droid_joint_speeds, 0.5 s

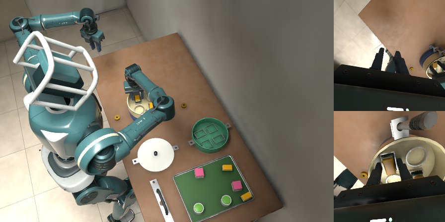R joints 84 -4 -104 80 -94 76 25, 398 101 84, 0 0 -100, 87 -49 0, 39. L joints 122 84 -118 116 -85 92 -125, 365 398 227, 0 -1 -100, 41 -91 1, 28. Torso joints 408. Base. Camera -53 -742 1435, 32 42 -85, 78 -62 -1

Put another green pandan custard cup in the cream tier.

[0.30, 0.13, 0.25, 0.22, 0.24, 0.27, 0.05, 0.64, 0.00, 0.00, 0.00, 0.00, 0.00, 0.00, 0.00, 0.75, 0.000, 0.000, 0.000, 0.000]
